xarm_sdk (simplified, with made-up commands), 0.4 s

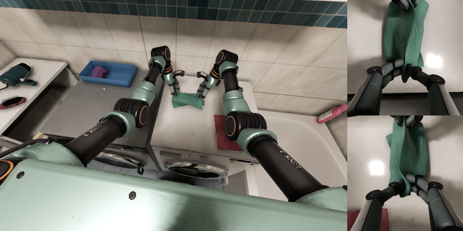R 637 -67 923, -9 33 -94, 100 1 -9, 2, tips 0 -8 144, 12 10 147, -12 13 145. L 639 73 919, -8 -33 -94, -100 0 9, 3, tips 0 9 144, 12 -10 146, -12 -13 146. Base. Head 9 57. Camera 125 10 1482, 53 8 -84, 15 -99 0
right.set_servo_cartesian([636.6, -66.7, 922.8, -174.2, -19.1, 88.7])
right.set_gripper_position(15)
right.move_thumb(0.0, -8.2, 143.7)
right.move_index(11.5, 9.6, 146.5)
right.move_middle(-11.5, 12.6, 145.3)
left.set_servo_cartesian([639.3, 73.1, 918.8, 174.6, -19.1, -88.1])
left.set_gripper_position(21)
left.move_thumb(0.0, 9.2, 143.8)
left.move_index(11.5, -9.7, 146.0)
left.move_middle(-11.5, -12.6, 145.6)
base.move(0.0, 0.0, 0.0)
head.move(8.6, 57.3)

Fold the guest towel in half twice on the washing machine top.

right.set_servo_cartesian([648.1, -69.0, 906.1, -178.2, -19.1, 90.0])
right.set_gripper_position(0)
right.move_thumb(0.0, 14.4, 130.3)
right.move_index(11.5, -11.6, 135.5)
right.move_middle(-11.5, -5.7, 136.8)
left.set_servo_cartesian([646.4, 74.8, 907.2, 178.5, -18.8, -88.9])
left.set_gripper_position(0)
left.move_thumb(0.0, -14.9, 129.7)
left.move_index(11.5, 10.1, 136.0)
left.move_middle(-11.5, 5.3, 137.2)
base.move(0.0, 0.1, 0.0)
head.move(8.4, 57.3)
